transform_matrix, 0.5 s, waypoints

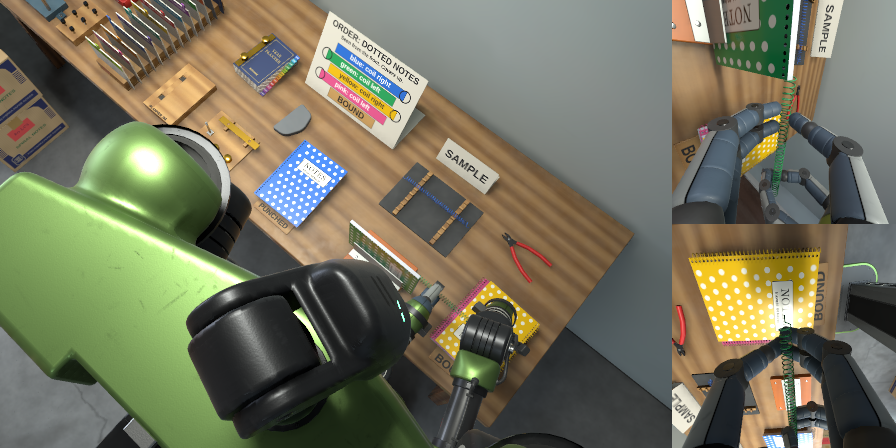R 375 -147 144, 0 1 -100, -100 2 0, 0, tips 0 -4 143, 12 4 146, -12 6 146. L 371 -24 164, 77 -1 -64, 64 -3 77, 8, tips 0 14 145, 12 -11 146, -12 -12 146. Base. Camera 33 -53 1336, 26 23 -94, 65 -76 -1
right matrix: -0.025 -1.000 -0.001 0.375 -1.000 0.025 0.010 -0.147 -0.010 0.001 -1.000 0.144; gripper: 0.000; thumb: 0.000 -0.004 0.143; index: 0.012 0.004 0.146; middle: -0.012 0.006 0.146
left matrix: 0.028 0.641 0.767 0.371 0.999 -0.034 -0.008 -0.024 0.021 0.767 -0.641 0.164; gripper: 0.008; thumb: 0.000 0.014 0.145; index: 0.012 -0.011 0.146; middle: -0.012 -0.012 0.146
base: 0.000 0.000 0.000

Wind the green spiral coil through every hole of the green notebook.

right matrix: -0.027 -1.000 -0.002 0.376 -1.000 0.027 0.010 -0.148 -0.010 0.003 -1.000 0.144; thumb: 0.000 -0.005 0.144
left matrix: 0.037 0.996 0.081 0.374 0.999 -0.036 -0.008 -0.025 -0.005 0.081 -0.997 0.170; gripper: 0.000; thumb: 0.000 0.009 0.143; index: 0.012 -0.007 0.144; middle: -0.012 -0.006 0.144
